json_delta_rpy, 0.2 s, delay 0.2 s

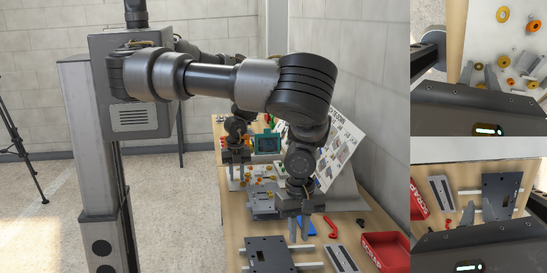R 438 -279 95, 0 0 -100, -98 -19 0, 19. L 329 261 12, 0 0 -100, 100 0 0, 28. Base. Camera 232 -1069 637, -1 95 -32, 100 -1 -6

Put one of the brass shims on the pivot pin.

{"left": {"grip": 0.01}}
